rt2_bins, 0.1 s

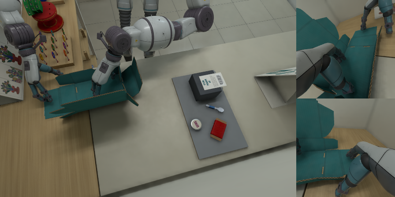R 654 -361 859, 8 40 -91, 99 -16 1, 119, tips 21 -13 152, 30 128 154, 6 129 154. L 642 -115 867, 2 -1 -100, -88 48 -2, 98, tips 21 1 153, 30 -116 155, 6 -117 155. Base. Camera 1036 75 1633, -40 2 -92, -4 100 4

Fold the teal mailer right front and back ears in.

0 128 128 128 128 128 128 0 128 128 128 128 128 128 128 128 128 128 128 128 128 128 128 47 128 128 128 128 128 128 128 128 128 128 128 128
